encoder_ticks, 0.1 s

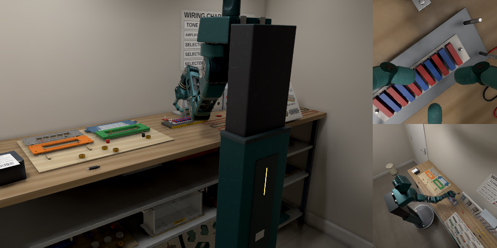R joints 27 43 90 19 -101 131, 569 -246 65, 1 -27 -96, -90 -43 11, 52, tips 0 -34 139, 30 17 139, -30 17 140. Torso joints 598. Base. Camera -742 779 503, 76 -59 -29, -61 -79 2
2353,2533,3068,2267,904,3538,52,0,-34,139,30,17,139,-30,17,140,598,0,0,2048

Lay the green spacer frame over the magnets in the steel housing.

2353,2549,3072,2268,884,3546,52,0,-34,139,30,18,140,-30,18,140,598,0,0,2048
